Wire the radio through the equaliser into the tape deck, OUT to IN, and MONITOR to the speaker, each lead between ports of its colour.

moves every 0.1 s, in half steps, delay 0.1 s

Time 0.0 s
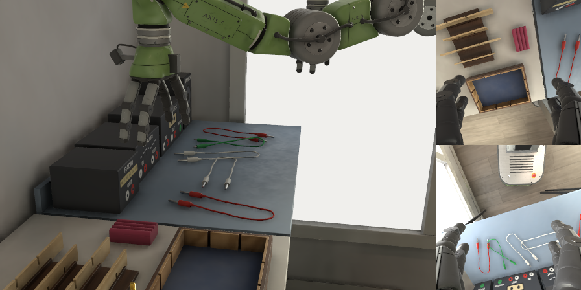C518 R567559621500600500456500410126t518426647i518574647m482574647r482426647e637524604 L471564479500600500544500590126t518574647i518426647m482426647r482574647e542525500

R502500501 L502498501
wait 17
R504500499 Lt500499500i500501500m500501500r500499500
R502508491500498500500t500506500i500494500m500494500r500506500 Lt500494500i500506500m500506500r500494500
R499520477500494500500t500512500i500489500m500489500r500511500 Lt500488500i500512500m500512500r500488500
R497542455500488500500t500511500i500489500m500489500r500511500 Lt500489500i500512500m500512500r500488500
R493560437500482500500t500509499i500489499m500490499r500511499e508544498 Lt500491500i500511500m500511500r500489500e500498500
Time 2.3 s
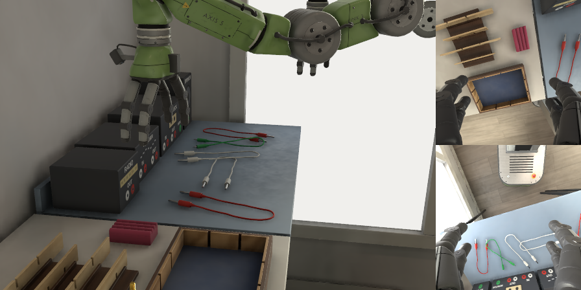C518 R567561619501600500458500409119t518432647i518568647m482568647r482432647e637525604 L471564479500600500544500590119t518568647i518432647m482432647r482568647e542525500

R491574423499478502500t500506500i500489500m500489500r500511500 Lt500494500i500511500m500511500r500489500
R491580415499476502500t500505500i500489500m500489500r500511500e506540500 Lt500495500i500511500m500511500r500489500
R490582413498476501500t500506500i500488500m500488500r500512500 Lt500495500i500511500m500511500r500489500
R490584411498476501500t500507500i500489498m500489498r500511498 Lt500493499i500511497m500511497r500489497
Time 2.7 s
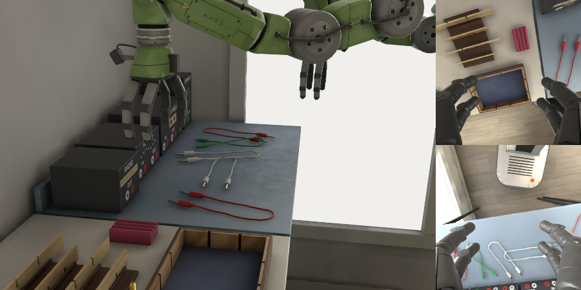C518 R564576603500600501472501404096t518442647i518554647m482554647r482446647e638535604 L471564479500600500544500590095t518557647i518447647m482447647r482553647e542525500

R490584411499476502500t500508500i500489494m500489494r500511494 Lt500492500i500511493m500511493r500489493
R490584411499476502500t500508500i500488487m500488488r500512487 Lt500491500i500512488m500512488r500488488
R490584411496476501500t500508498i500488486m500487486r500512486 Lt500491498i500512487m500512487r500488487
R490582413496476501500t500509494i500489490m500489490r500511490 Lt500491494i500511490m500511490r500489490
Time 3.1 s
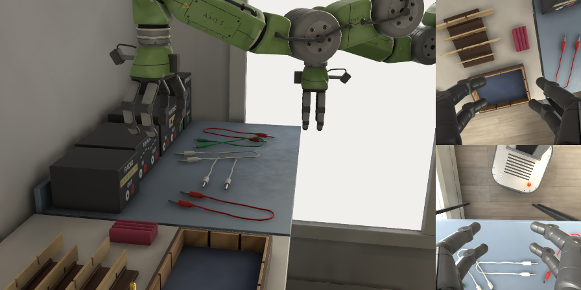C518 R562594584501600501489501401071t518452647i518539641m482539641r482461641e635543603 L471564479500600500544500590071t518548647i518462640m482462640r482538640e542525500

R492578419499478502500t500509491i500489495m500490495r500511495 Lt500491491i500511495m500511495r500489495
R493568427499480502500t500510487i500490498m500490498r500510498 Lt500490487i500510498m500510498r500490498
R494550447496484501500t500511489i500494499m500494499r500506499 Lt500489490i500505500m500505500r500495500
R496530468496490501500t500509493i500496500m500495499r500504500 Lt500491493i500504500m500504500r500496500
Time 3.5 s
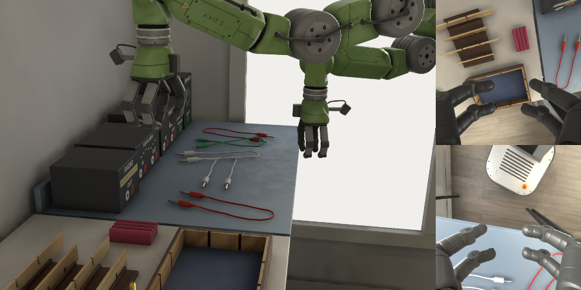C518 R559610567501600501505501400045t518464637i518525631m482526631r482475631e629548600 L471564479500600500544500590045t518535637i518475631m482475631r482525631e542525500

R500514485t500508497m500498500 Lt500493497
Rt500507499 Lt500493499
Rt500503499i500498499m500498499r500502499 Lt500496499i500502499m500502499r500498499
Rt500506498i500491496m500491496r500509496 Lt500494498i500508496m500508496r500492496
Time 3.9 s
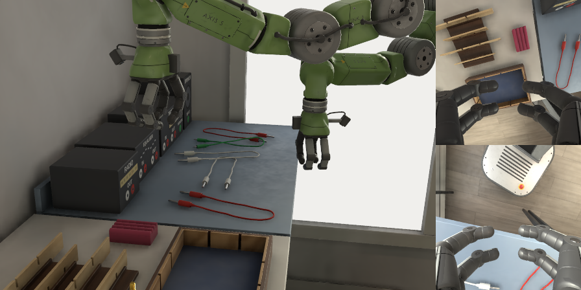C518 R559615562500600500510500400030t518475630i518521631m482521631r482479631e627549598 L471564479500600500544500590030t518525631i518479631m482479631r482521631e542525500

R501498502t500503500i500500501m500500501r500500501 Lt500500501i500501500m500501500r500499500
Rt500504499i500495498m500495498r500505498 Lt500497499i500505498m500505498r500495498
Rt500500502i500504502m500504502r500496502 L504496501t500500501i500496502m500496502r500504502
R502498501t500499501
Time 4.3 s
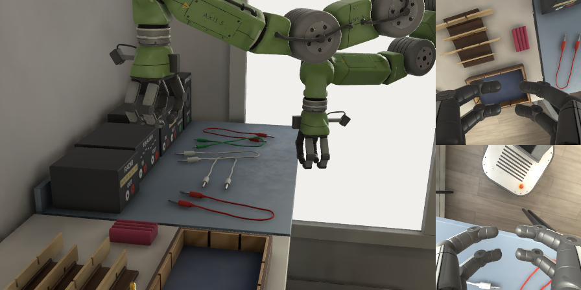C518 R559615562500600499510499400022t518480629i518518630m482518630r482482630e627549598 L471564479500600500544500590023t518521630i518482629m482482629r482518629e542525500

hold
hold
R502498501i500501500r500499500 L504498501
Rm500501500
B502499500
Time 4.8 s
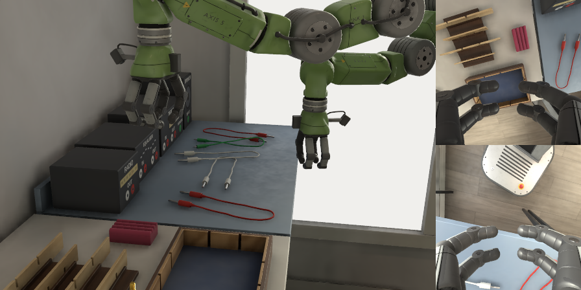C518 R559614562500600499510499400025t518479630i518520631m482520630r482480630e627549598 L472564479500600500544500590025t518521630i518479630m482479630r482521630e542525500

B507497501
B514495503
B522492505
R497500505500500500500 B529489506
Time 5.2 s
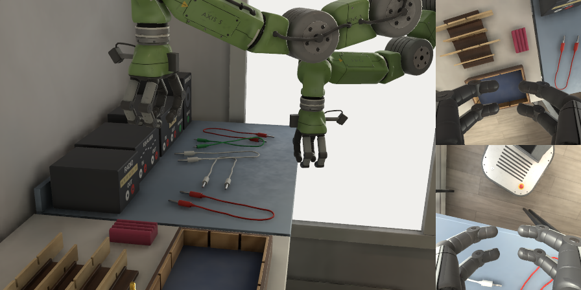C518 R556614565500600500510500401026t518479630i518521630m482521630r482479630e625549601 L470564480500600500543500590025t518521630i518479630m482479630r482521630e541525502

B536486507
B542484508
B547482509
L501498502 B551480510
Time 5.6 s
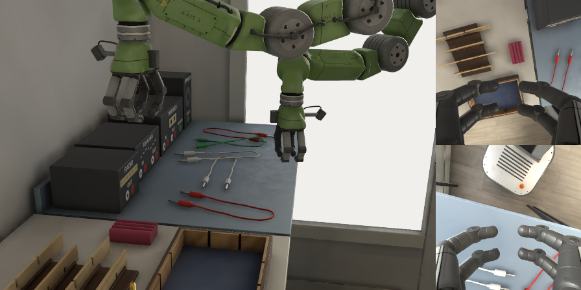C518 R544614576500600500512500401026t518479630i518521630m482521630r482479630e613549612 L459564490500600500541500591025t518521630i518479630m482479630r482521630e531525511

B554479511
B557478512
R502500501 B558478512
B559478511
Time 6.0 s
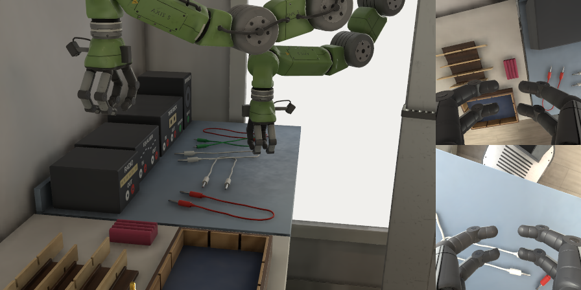C518 R528614589500600500515500401026t518479630i518521630m482521630r482479630e595549629 L446564501500600500539500592025t518521630i518479630m482479630r482521630e516525526

B558478511
B556479511
B554479511
B550481510
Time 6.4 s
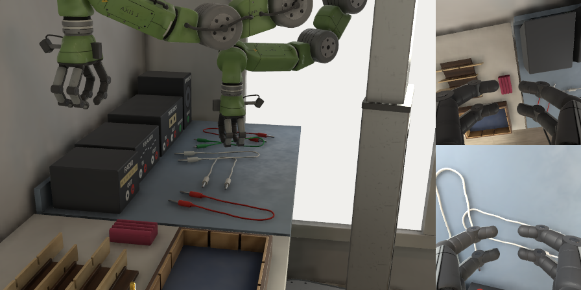C518 R507614606500600500519500402026t518479630i518521630m482521630r482479630e574549646 L428564515500600500535500594025t518521630i518479630m482479630r482521630e498525541

B546482509
B540484508
B534487507
B528490506
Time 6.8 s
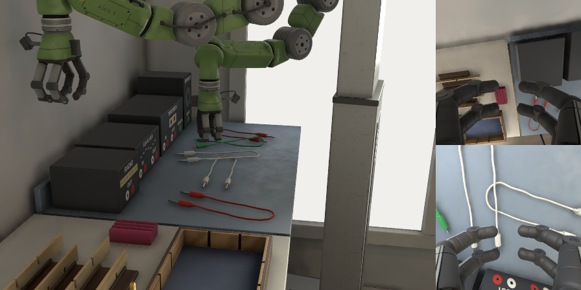C518 R491614618500600500521500402026t518479630i518521630m482521630r482479630e557549660 L415564525500600500533500594025t518521630i518479630m482479630r482521630e484525552

B521492504
B513494503
B506498501
hold
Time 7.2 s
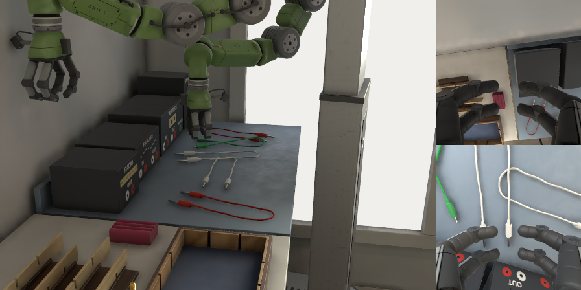C518 R485614622500600500523500403026t518479630i518521630m482521630r482479630e549549667 L410564528500600500532500595025t518521630i518479630m482479630r482521630e478525558

hold
hold
hold
hold
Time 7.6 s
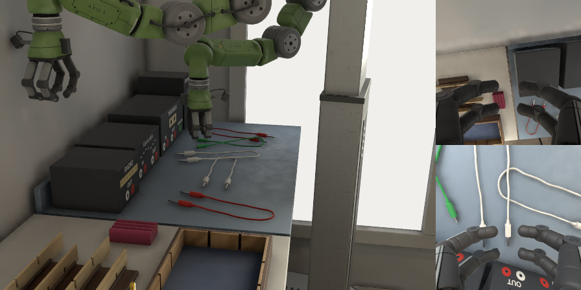C518 R485614622500600500522500403026t518479630i518521630m482521630r482479630e548549667 L410564528500600500532500595025t518521630i518479630m482479630r482521630e477525558

hold
hold
hold
R504512501 L502498500500500500500
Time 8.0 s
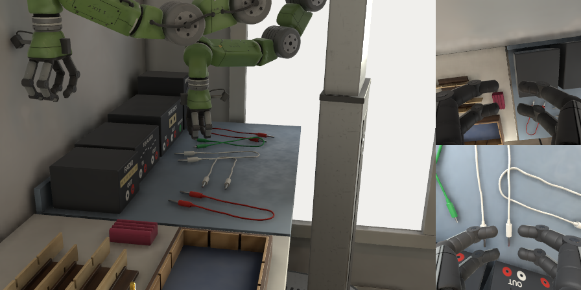C518 R485614622500600500522500403026t518479630i518521630m482521630r482479630e548549667 L410564528499600500532500595025t518521630i518479630m482479630r482521630e477525558

R506526501500502500500
R509550503
R511568502500504500500
R509570503
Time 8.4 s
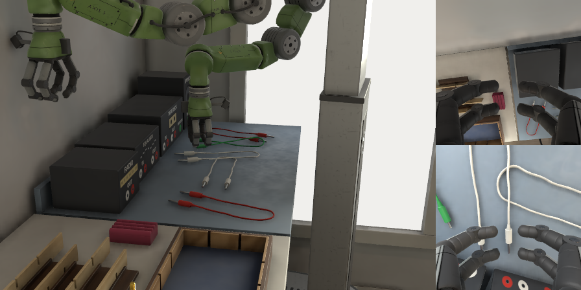C518 R486622623501600500521500402026t518479630i518521630m482521630r482479630e548550667 L410564528499600500532500595025t518521630i518479630m482479630r482521630e477525558

R504558501
R504542501
R504530501
R502514502
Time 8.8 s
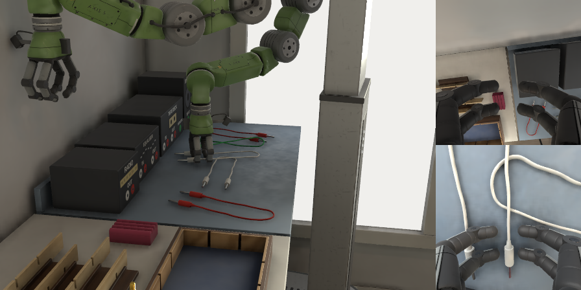C518 R487634623501600500520500402026t518479630i518521630m482521630r482479630e548552666 L410564528499600500532500595025t518521630i518479630m482479630r482521630e477525558

R502506502
Rt500505501i500496501m500496501r500504501
hold
Ri500496501m500496501r500504501
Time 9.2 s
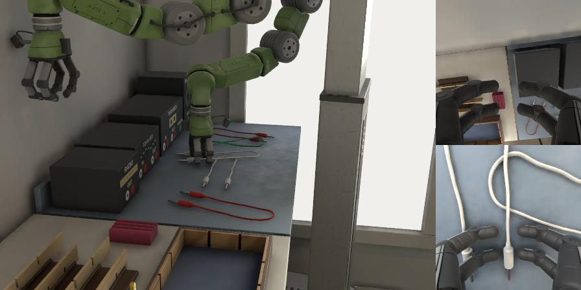C518 R487634622500600500520500402024t518480630i518520630m482520630r482480630e547552666 L410564528499600500532500595025t518521630i518479630m482479630r482521630e477525558

Rt500503500i500495500m500495500r500505500 L502498502
Rm500495500r500505500
Rt500502500i500495500
Rt500503501i500496501m500496501r500504501
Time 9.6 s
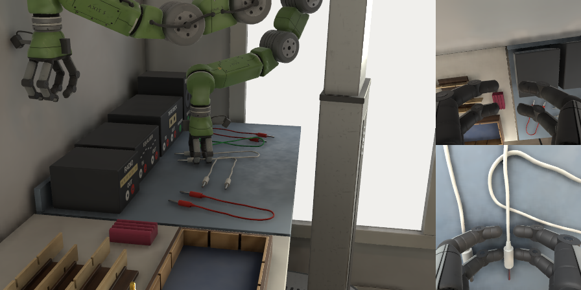C518 R486634622500600500520500402013t518485630i518514630m482514630r482486630e547552666 L410564528499600500532500595025t518521630i518479630m482479630r482521630e477525558

Rt500503501i500496501m500501501r500499501
Rt500503501i500496501 L502498502
Rt500504500i500495500
Ri500495500
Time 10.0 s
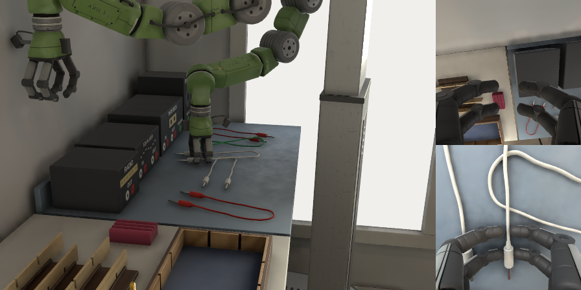C518 R486634622500600500520500402005t518489630i518509630m482514630r482486630e547552666 L410564528499600500532500595025t518521630i518479630m482479630r482521630e477525558

Rt500503500i500495500
Rt500503500
Rt500504500i500495500
Ri500498500
Rt500503498i500494497m500494497r500506497
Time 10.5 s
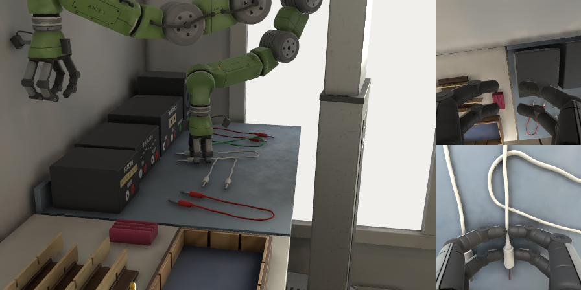C518 R486634622500600500520500402000t518491630i518507631m482514630r482486630e547552666 L410564528499600500532500595025t518521630i518479630m482479630r482521630e477525558

Rt500510492i500482487m500481489r500518489
Rt500517486i500473477m500472479r500527479
R505492503t500518486i500472476m500472478r500528478
R505470503i500474478m500473480r500528480
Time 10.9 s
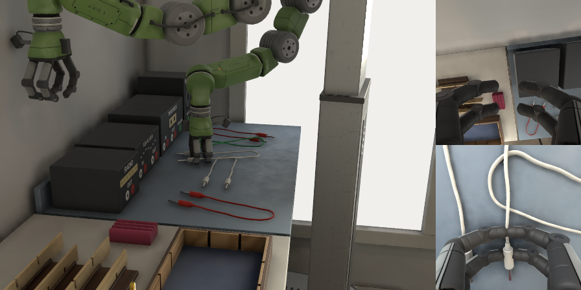C518 R486634622500600500520500402000t518493629i518504629m482512629r482488629e547552666 L410564528499600500532500595025t518521630i518479630m482479630r482521630e477525558

R502452502
R502448502
R502458502
hold
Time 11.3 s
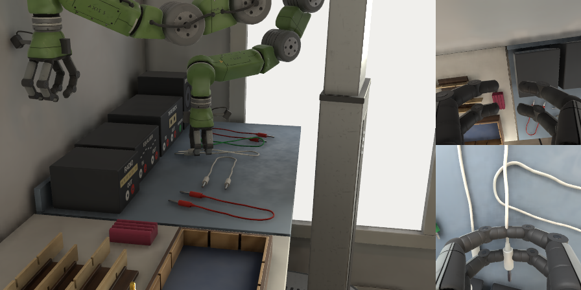C518 R487627623500600500520500402000t518494628i518503628m482511628r482488628e549551667 L410564528499600500532500595025t518521630i518479630m482479630r482521630e477525558

hold
hold
R502498500
R502498500
R497492492500504500500 L503500506500508500500
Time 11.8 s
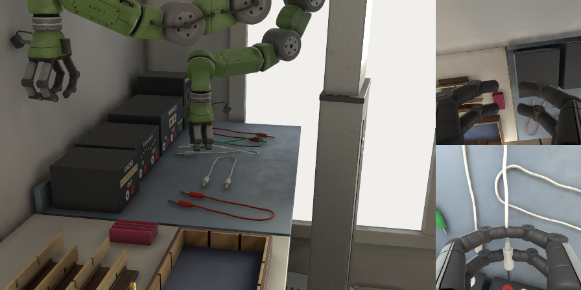C518 R487624623500600500520500402000t518494628i518503628m482511628r482488628e549551667 L410564528499600500532500595025t518521630i518479630m482479630r482521630e477525558

R489484482500512500500 L502504514500520500500
R474478456500524502500 L504512526500542498500
R462482429500534500500 L504518536497562496500
R463512421500540500500 L503524544497576496500
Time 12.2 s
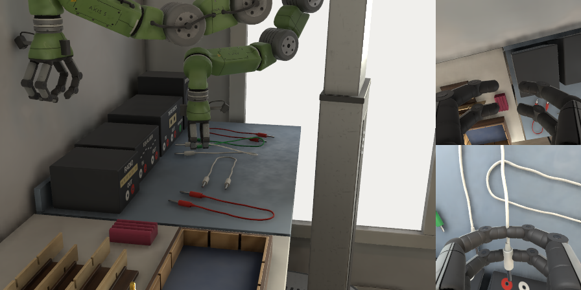C518 R484621618500600500511500401000t518494628i518503628m482511628r482488628e545550664 L410565531500600500546500589025t518521630i518479630m482479630r482521630e478526559

R470546428500542502500 L502528548498584498500
R476552455498532502500 L502528550498588498500
R481536481496518503500 L505526552498588498500
R488520498t500517487 L507524552498586498500
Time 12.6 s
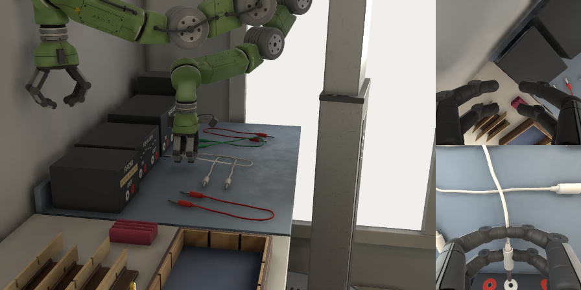C518 R476628603500600501484501401000t518494628i518503628m482511628r482488628e534548652 L410571540501600498588500547025t518521630i518479630m482479630r482521630e480528565

L507524552496586501500
Re498502500 L504524550496588501500e520506523
Rr500528480 L504528550498588500500
R502498500500500500500 L504528548498586500500
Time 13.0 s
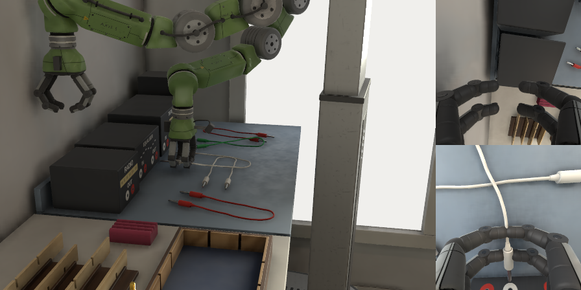C518 R475631603499600500481500402000t518494628i518504628m482511628r482488628e532548651 L410577551499600495599500485025t518521630i518479630m482479630r482521630e485530571

L504526548498586502500
L504526550498588502500
L504526550499588504500
L504526550499586504500
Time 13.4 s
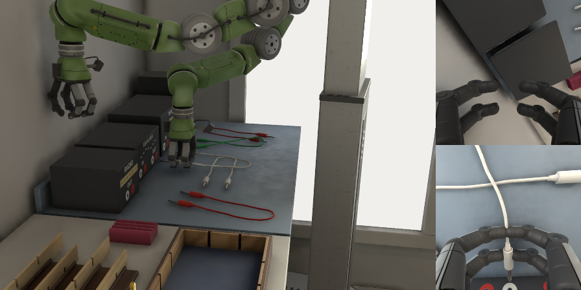C518 R475631603500600500481500402000t518494628i518504628m482511628r482488629e532548651 L410583561495600495570500429025t518521630i518479630m482479630r482521630e489533575

L504526550499586504500
R502500502 L504526548499588504500
L504528548501588504500
L504528548501588504500
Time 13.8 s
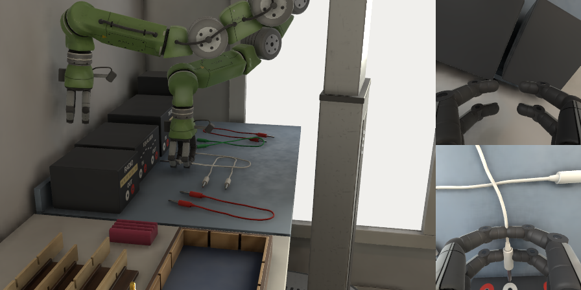C518 R475631603499600500481500402000t518494628i518504628m482511628r482488629e532548651 L411589571490600499513500401025t518521630i518479630m482479630r482521630e493535578

L504528548501588504500
Re498502500 L504528548501586504500e501496506
L504528548503586504500
L504528546503582504500
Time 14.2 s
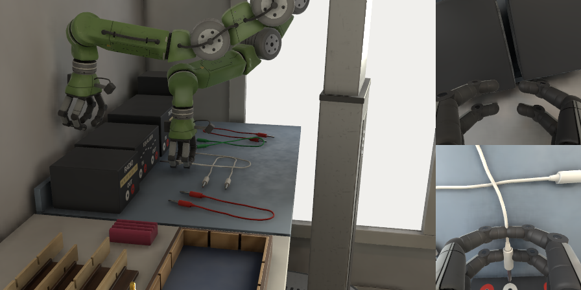C518 R475631603500600500481500402000t518494628i518504628m482511628r482488629e532548651 L411595582489599506451500413025t518521630i518479630m482479630r482521630e495536579

L503528540503574504500
L503534528502552502500
L495536519502530500500
L490538512
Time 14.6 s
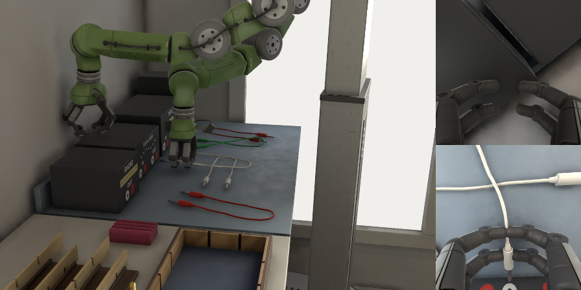C518 R475630602499600500481500402000t518494628i518504628m482511628r482488629e532548651 L413602589491599513415499447025t518521630i518479630m482479630r482519630e494537580

L489536506r500503500
L488526504r500504501
L488524504499504494500r500505501
Lt500501502i500500503r500505501
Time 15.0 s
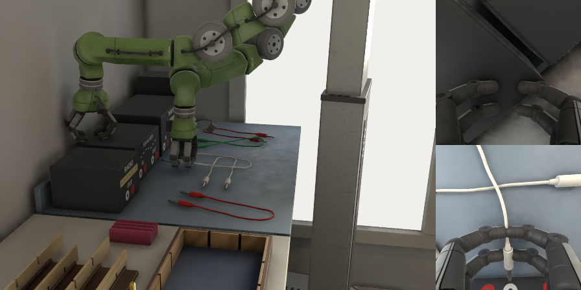C518 R476630603499600500481500402000t518494628i518504628m482511628r482488629e532548651 L413606590490599513413497450026t518520629i518479628m482479630r482518630e495538581

Lt500501503i500500504r500505501
Li500500505r500506501
hold
R492502501 Lt500502504i500501506r500507500
R490504502
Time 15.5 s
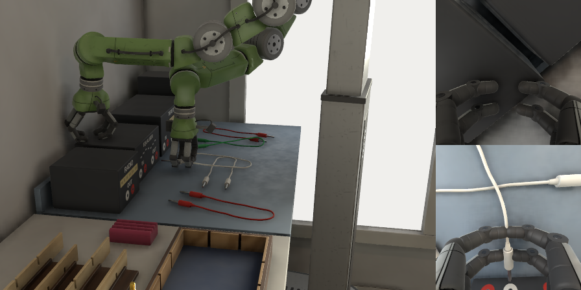C518 R476630603499600500481500402000t518494628i518504628m482511628r482488629e532548651 L413606590489599513413497450026t518520629i518479628m482479630r482519631e494538581

R488506502 Lt500502504i500500506
Lt500502504i500500506r500508500
Lt500502505i500500507r500509501
hold
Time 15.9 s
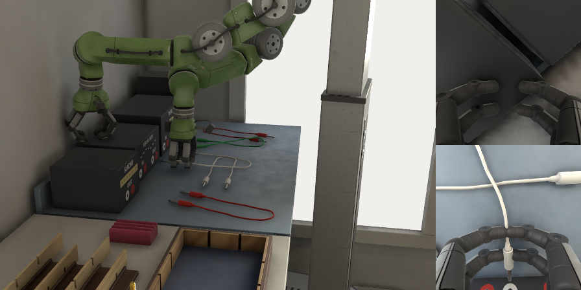C518 R475631603499600500481500402000t518494628i518504628m482511628r482488629e531548651 L413606590490599513413498450026t518521629i518479629m482479630r482518630e494538581

Li500499507r500510501
R486502502 L487522504i500499507
R472502505500502500500 L487516504t500502505r500511501
R464502504 L487512504i500498507
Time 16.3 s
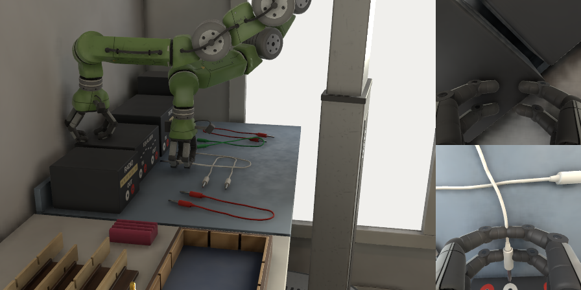C518 R475631603499600500481500402000t518494628i518504628m482511628r482488629e530547651 L413606590491599513413498450025t518521630i518479629m482479630r482519630e494538581

R464500506500502500500 L487512504r500512501
R469500507
R467502508 Li500497506r500513501
R463502506 Li500496506
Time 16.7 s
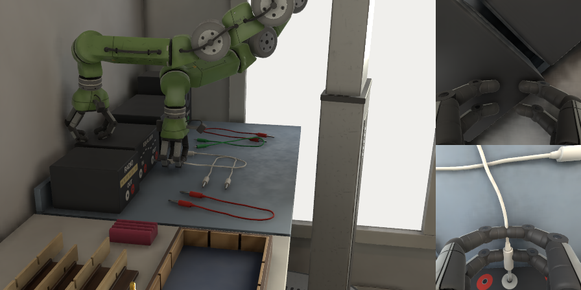C518 R468631604499600500480500402000t518494628i518504628m482511628r482488629e526546649 L413605590492599513413499450025t518521631i518480631m482479630r482519630e494538581

R459500509 Lr500513501
R453498510 Lr500513501
R449498510 Li500495505r500513501
R453500508m500473482 Li500494505
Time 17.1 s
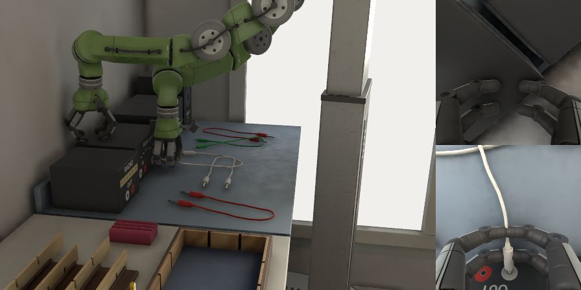C518 R463630605499600500480500402000t518494628i518504628m482511627r482488628e521543647 L413605590492599513413499451025t518522632i518481631m482479630r482520631e493537581

hold
R470500505 Lt500500502i500493504
R479500506 Li500492504r500512500
R485502505 Lt500499502i500491504
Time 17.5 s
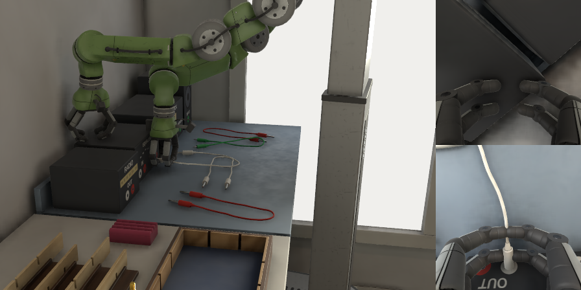C518 R461630605499600501480500402000t518494628i518503628m482511627r482488628e519542646 L413605590491599513413499451025t518522632i518482631m482479630r482521631e493537581

R492504503 Li500491504
R496504503 Li500490504
Lt500499501
R494504503 Lr500513500
